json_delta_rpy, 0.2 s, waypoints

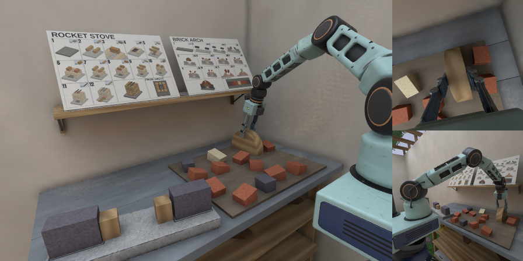R 682 -269 895, 32 -1 -95, 0 -100 0, 49. Base. Camera -68 524 1222, 81 -51 -27, -54 -84 -5

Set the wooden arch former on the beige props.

{"arm": {"position": {"x": 0.2, "y": 0.5, "z": -0.3}, "grip": 0.29}, "base": {"forward": -0.2, "left": 0.0, "turn_left": 0.0}}
